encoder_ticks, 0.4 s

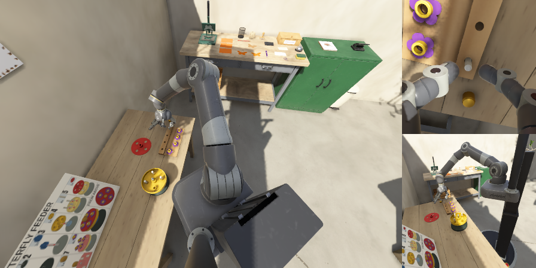R joints 25 63 40 90 -65 55 -41, 659 24 97, 0 0 -100, 46 89 0, 23, tips 0 -24 175, 30 125 156, 0 22 178, -30 114 166. Torso joints 867. Base. Camera 0 120 943, 46 -28 -85, -52 -85 0
2337,2761,2503,3072,1303,2673,1577,23,0,-24,175,30,125,156,0,22,178,-30,114,166,867,0,0,2048

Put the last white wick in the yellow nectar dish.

2336,2776,2504,3042,1296,2685,1503,24,0,-24,175,30,125,156,0,22,178,-30,119,161,867,0,0,2048
